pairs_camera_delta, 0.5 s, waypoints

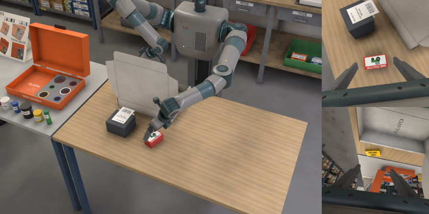R -171 -248 2122, -65 30 70, -41 64 -65, 100. L -30 127 1829, -27 49 83, 71 -49 51, 120. Base. Camera 2183, -3 -75 -66

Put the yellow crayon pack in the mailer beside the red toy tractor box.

R: position x=-31 y=-5 z=+22 rotation rx=+5.0 ry=-2.3 rz=-20.8 grip=-6 | L: position x=-7 y=+9 z=+20 rotation rx=+0.0 ry=-0.2 rz=-0.4 | base forward=+0 left=+0 turn_left=+0.0
